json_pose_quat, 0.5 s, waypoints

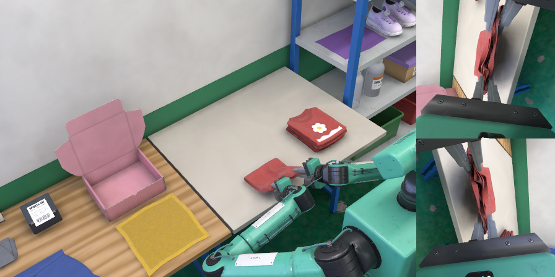R 549 -57 859, 83 14 -54, 54 0 84, 9. L 549 59 854, 82 -14 -55, -55 0 -83, 9. Base. Camera -333 837 2243, 63 -36 -69, -57 -82 -9
{"right": {"position": [0.549, -0.057, 0.859], "rotation": [0.293, 0.595, 0.644, 0.381], "gripper": 0.009}, "left": {"position": [0.549, 0.059, 0.854], "rotation": [0.290, -0.600, 0.644, -0.376], "gripper": 0.009}, "base": [0.000, 0.000, 0.000]}

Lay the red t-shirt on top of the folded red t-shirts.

{"right": {"position": [0.604, -0.056, 0.956], "rotation": [0.093, 0.679, 0.702, 0.193], "gripper": 0.008}, "left": {"position": [0.605, 0.060, 0.952], "rotation": [0.091, -0.682, 0.701, -0.187], "gripper": 0.005}}
